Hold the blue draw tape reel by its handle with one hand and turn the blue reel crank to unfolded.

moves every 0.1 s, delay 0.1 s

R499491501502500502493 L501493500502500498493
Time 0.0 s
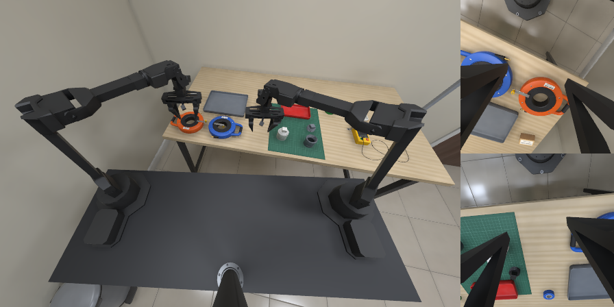C557 R537632362501600499400501505066 L456623373499600499400499505066

R497493505502500503500 L504495505501496498500
R493497513503501505488 L510500511500490497488
R488503525503503508500 L519507522498481495500
R484512538503504510494 L529517534496472494494
R481519547503505511500 L536524543495466493500
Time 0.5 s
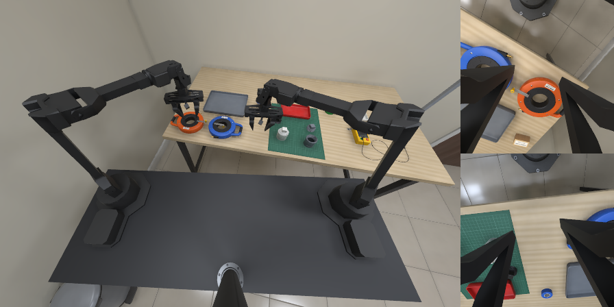C557 R535633366497600501400497506046 L459624376501600498400501493046

R480522552504506512493 L541528548494462492493
R479525553504506512500 L542531550493461492500
R479526553504507512493 L543532550493461492493
R479528551503506512500 L542533548493461493500
R479530547503506512500 L541532544493461493500
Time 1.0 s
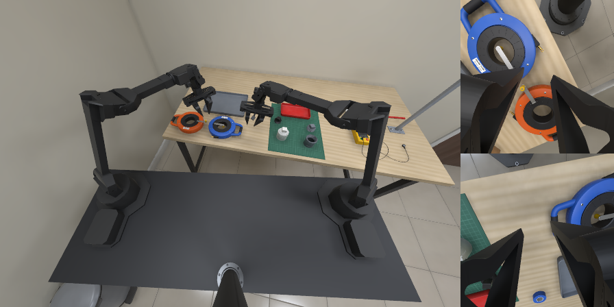C557 R528644384484599504402483513032 L474637393512599491417505444032

R482532538503506511500 L537530538493461492500
R486533526502506510500 L531527530493462492500
R489528516502505508500 L522524521494467494500
R492520510501504506500 L513521511495475496500
R496512505501503504500 L507514504496484497500
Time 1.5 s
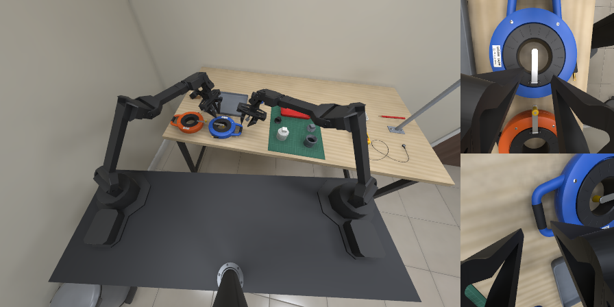C557 R523657395473596508406472520032 L486651404524597490455501411032

L503506502498491498500
L501502501
hold
L501497501501499499491
R498500500 L502489501502498498500
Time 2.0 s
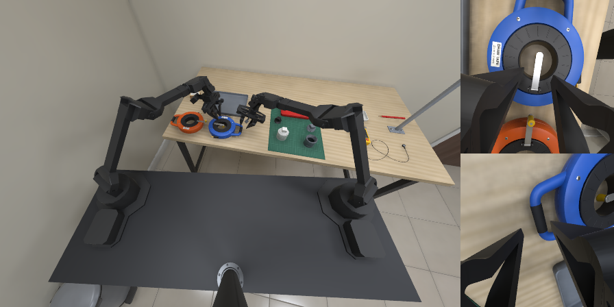C557 R522660395471595508407470521032 L487654405526596489465499407032

R494505498500500502500 L503479501504497496500
R490510497 L505474500506495496500
R485515498501500503500 L506472499507493495500
R483515500502500503500 L508470499508493494500
R483512504503500504500 L508472500507494494500
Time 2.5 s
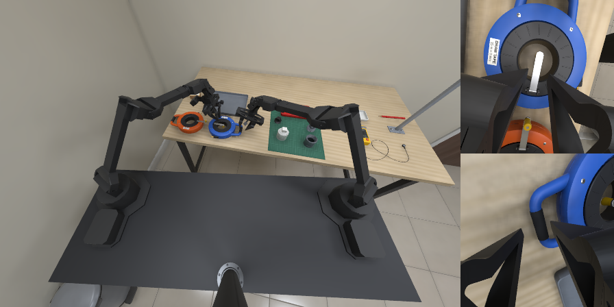C557 R520665395470595508407469521032 L487656404526596492470500405023

R485508505 L507480500505496496500
R488503506503500503468 L505488500503497498500
R491499505502500502500 L504491500
L504492501
L503491501502500498500
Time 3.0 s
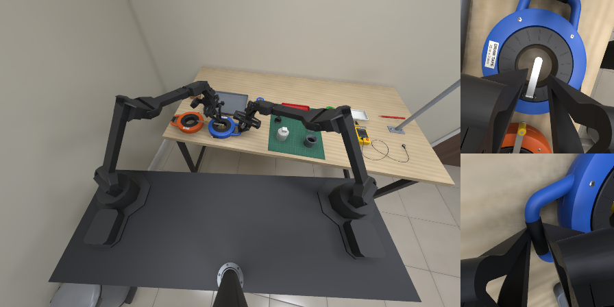C557 R517670395469595509408467521014 L489658403527596495474502403023

hold
R495494502
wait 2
R499484503503500503500 L507490501
R504475503504500504500 L511492501
R511474502 L518495500502501499500
R517474501 L523500498
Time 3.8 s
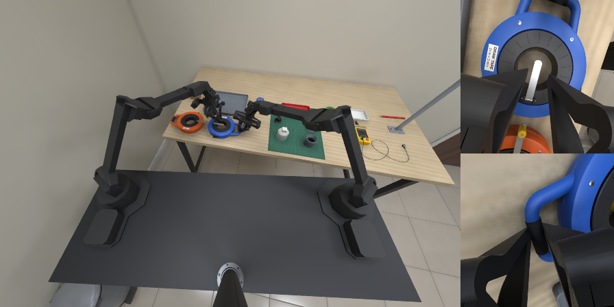C557 R517670395468594510408467521014 L490657403528596495475503403023

R519475502 L525502497
R519475503 L525503497
R515475504 L521501498
R511475505 L516499499
L511496500
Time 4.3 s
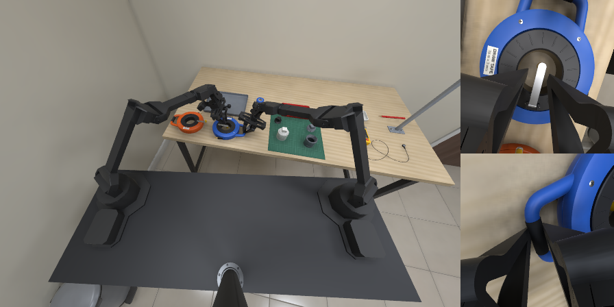C557 R524670393468594509408467520014 L497661402527596495474503404023

hold
hold
hold
L506492499502500497500
L509494497502499496493
L511505496502499497500
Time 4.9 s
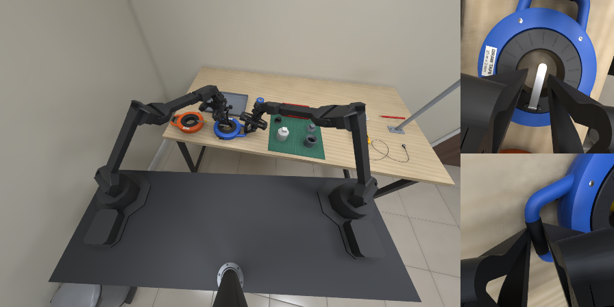C557 R525670393468594509408467521014 L499662402527596495474503404023

L512514496
L511515498
L508514499500500499500
hold
L504513497
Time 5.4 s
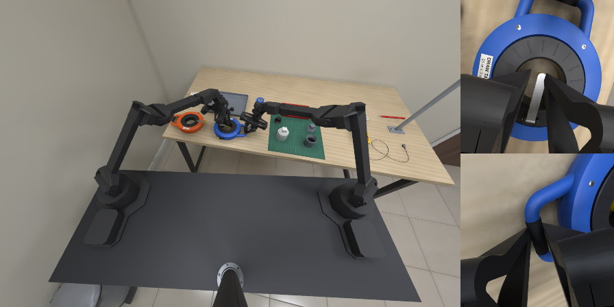C557 R525670393468594509408467521014 L502665401530595498475506403016

hold
hold
L500501499499500502508
L498490502
L495480501500500501500
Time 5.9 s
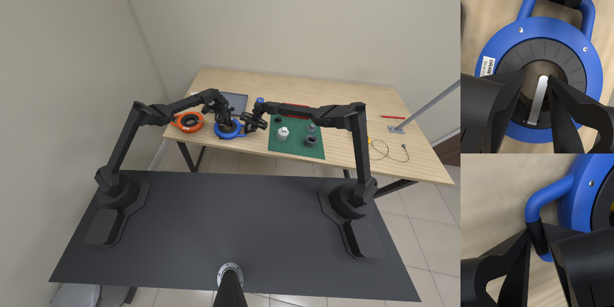C557 R525670393468594509408467521014 L502665402531595498475506403024

L494471501502501498500
L496469503
hold
hold
hold
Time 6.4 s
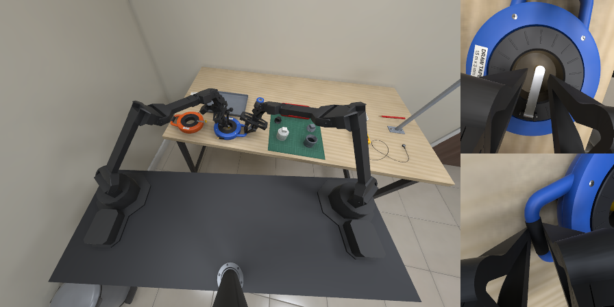C557 R525670393468594509408467521014 L499665401528596495474502403024

L506485502503500497500
L508500500502500498500
L510506500
L511509500502500498493
L510507501
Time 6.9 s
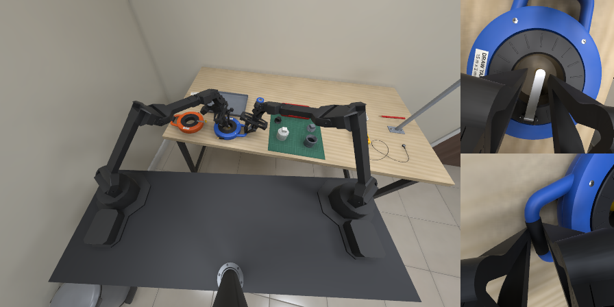C557 R525670393468594509408467521014 L501667401529596496474503403022

L509501503
L507496503
hold
hold
hold
L505492503502500498497
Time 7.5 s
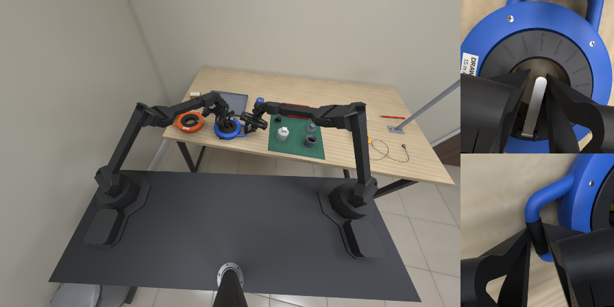C557 R525670393468594509408467521014 L502670400529596496474503403017

hold
L504492503502499498497
hold
L504491503502499498497
hold
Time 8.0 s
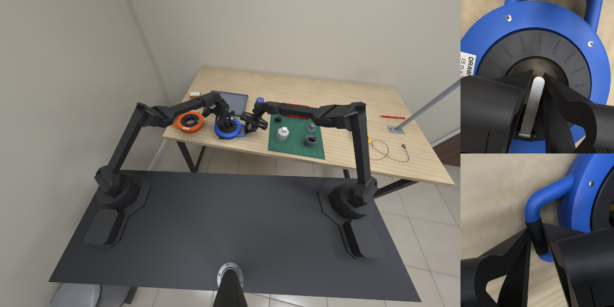C557 R526670393468594509408467521014 L502670400529596496474504403012

L503485502
L504473501502500497500
L504460501503500497500
L504447503504500497500
L501438505
L494432507505500496500
L485433509505500497500
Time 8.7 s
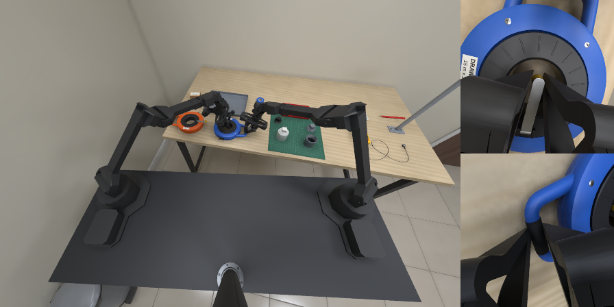C557 R525670393468594509408467520014 L502668399527596494474502403011

L476437511
L469446513
L464454515506499497500
L461464516
L459473517
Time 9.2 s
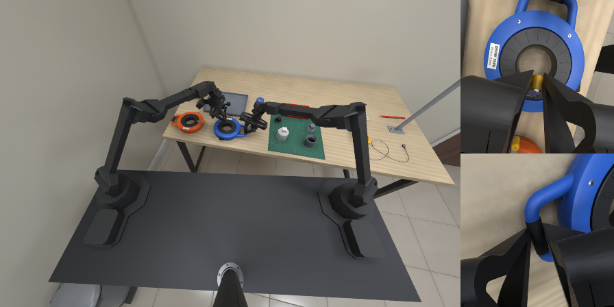C557 R525670393468594509408467520014 L495655401528596495473503404011

L459483517
L460492517504498499500
L463506515503498500500
L469522510501498502500
L477528506
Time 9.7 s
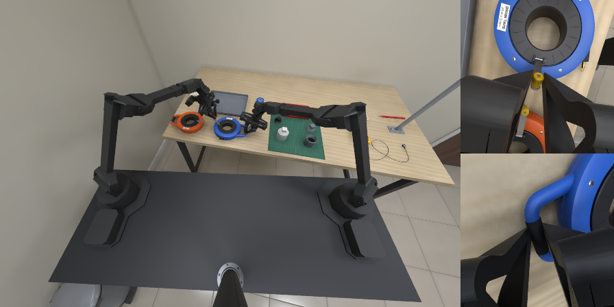C557 R525670393468594509408467521014 L481655404528596497474505404012

L486526503500500501500
L493521501
L497516501500500500500
L500510500
hold
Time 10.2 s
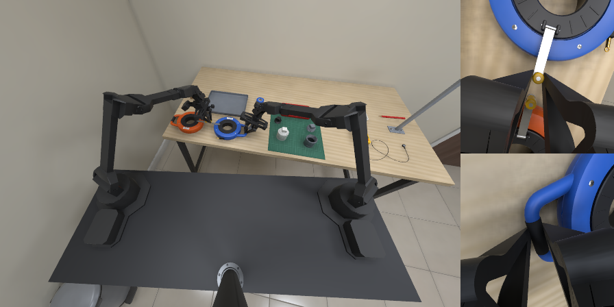C557 R526670393468594509408467521014 L475664406526597497475504403012

hold
hold
hold
R497486504502500502500
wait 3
R497486504502500502516 L500503499500501500515
hold
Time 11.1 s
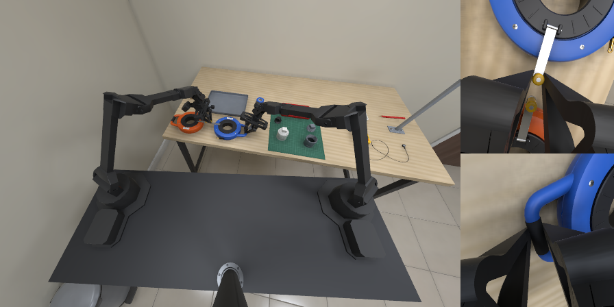C557 R526670393468594509408467521014 L475665406527596498475505403011

hold
hold
R498482504503500502500 L501489502502500499510
R501471504504501503500 L500469506504500497500
R506458502503501503500 L498449508506500496516
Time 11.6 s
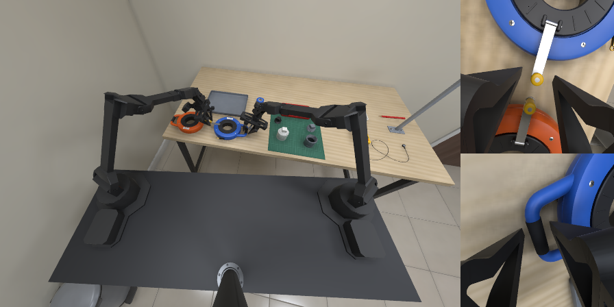C557 R526670393468594509408467521030 L475666406526597497474504403036

R511442501 L494431510
R514426501 L491415512508500495514
R516421500 L488411511
R516424499504500504536 L486417508
R513432500505500504500 L488429506
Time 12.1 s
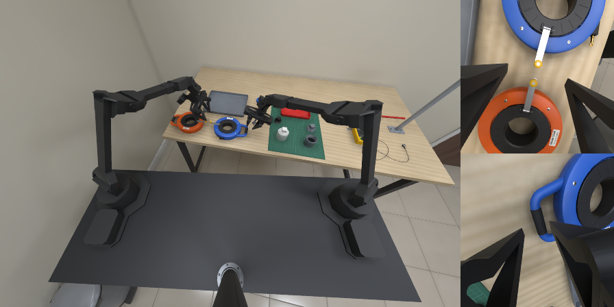C557 R530657392468594508408467521033 L471651407527596498474505404066

R510444501 L491442505
R506457502 L495455504505499497500
R503467502
hold
hold
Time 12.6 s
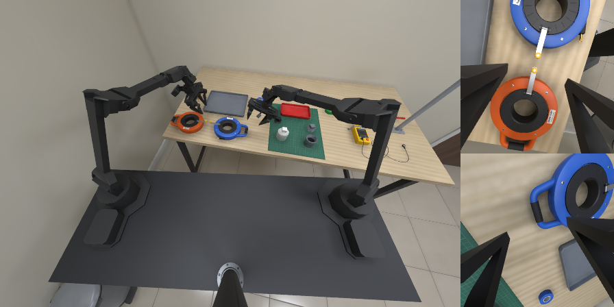C557 R534647391467594509408466521066 L468642408527596498474505403066

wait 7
L501471504
hold
hold
hold
hold
hold
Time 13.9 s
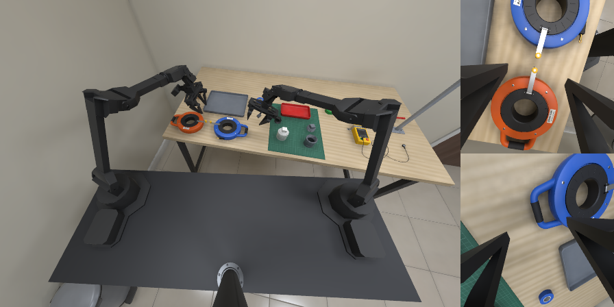C557 R534647391468594509408466521066 L468641408527596498474505403066

hold
hold
hold
hold
hold
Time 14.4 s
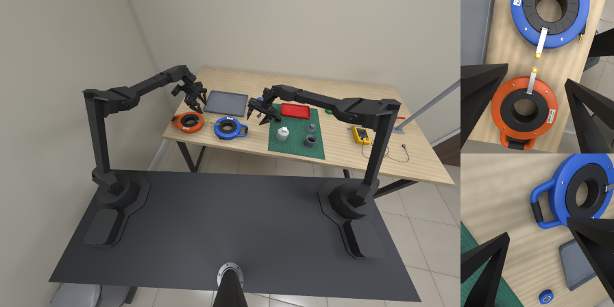C557 R534647391468594509408466521066 L468641408527596498474505403066

done
